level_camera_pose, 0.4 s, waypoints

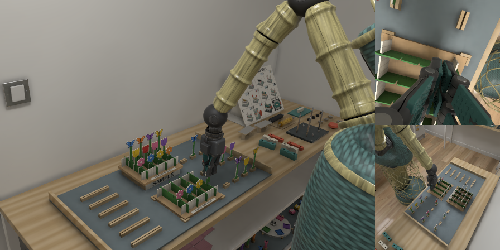R 123 718 1139, 0 100 0, 71 0 -71, 2. Base. Camera 833, 2 42 91, 100 -5 0
R531680535500600500571500429002 B500500500

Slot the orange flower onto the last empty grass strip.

R531682535500600500571500429000
